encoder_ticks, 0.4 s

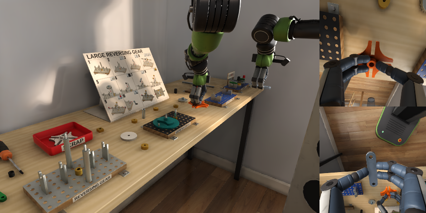R joints -21 -23 113 -40 -85 -96, 331 -200 953, 0 0 -100, -48 88 0, 13, tips 0 -16 129, 12 15 130, -12 14 130. L joints -27 12 61 30 -40 132, 501 -32 853, 0 0 -100, 54 -84 0, 12, tips 0 14 129, 12 -14 131, -12 -15 131. Torso joints 835. Base. Camera -274 508 1177, 86 -38 -35, -40 -92 2
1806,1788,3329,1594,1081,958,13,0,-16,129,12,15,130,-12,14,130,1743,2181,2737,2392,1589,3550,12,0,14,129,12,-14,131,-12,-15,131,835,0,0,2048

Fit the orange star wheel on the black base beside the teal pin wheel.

1806,1787,3329,1593,1081,958,0,0,-11,126,12,10,128,-12,9,127,1747,2161,2819,2386,1512,3533,0,0,11,127,12,-11,129,-12,-11,129,835,0,0,2048
